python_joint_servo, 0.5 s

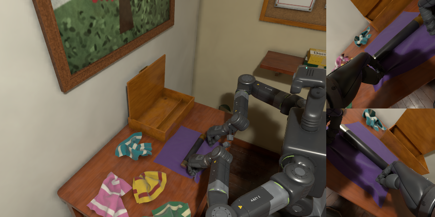R joints 98 26 -98 128 47 -91 101, 425 -27 18, 1 0 -100, 100 6 1, 0, tips 13 50 123, 22 50 126, 3 48 125, -12 47 121, -28 49 109. L joints 97 59 -96 136 46 -73 76, 435 172 18, 2 0 -100, -99 16 -2, 0, tips 14 -44 122, 21 -49 125, 6 -52 125, -12 -47 122, -28 -49 110. Torso joints 182. Camera 237 894 982, 37 -69 -62, -88 -47 0
right.servo_j([1.717, 0.449, -1.704, 2.227, 0.819, -1.584, 1.758])
right.gripper.move(0.000)
right.move_thumb(0.013, 0.050, 0.123)
right.move_index(0.022, 0.050, 0.126)
right.move_middle(0.003, 0.048, 0.125)
right.move_ring(-0.012, 0.047, 0.121)
right.move_little(-0.028, 0.049, 0.109)
left.servo_j([1.685, 1.024, -1.684, 2.368, 0.797, -1.269, 1.324])
left.gripper.move(0.000)
left.move_thumb(0.014, -0.044, 0.122)
left.move_index(0.021, -0.049, 0.125)
left.move_middle(0.006, -0.052, 0.125)
left.move_ring(-0.012, -0.047, 0.122)
left.move_little(-0.028, -0.049, 0.110)
torso.move(0.182)

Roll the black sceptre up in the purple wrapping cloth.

right.servo_j([1.725, 0.451, -1.692, 2.232, 0.834, -1.593, 1.755])
right.move_thumb(0.015, 0.043, 0.124)
right.move_index(0.021, 0.050, 0.126)
right.move_middle(0.004, 0.051, 0.125)
right.move_ring(-0.012, 0.051, 0.121)
right.move_little(-0.028, 0.053, 0.109)
left.servo_j([1.699, 1.026, -1.671, 2.374, 0.820, -1.280, 1.318])
left.move_thumb(0.020, -0.075, 0.104)
left.move_index(0.019, -0.029, 0.114)
left.move_middle(0.005, -0.041, 0.119)
left.move_ring(-0.012, -0.048, 0.122)
left.move_little(-0.027, -0.050, 0.110)
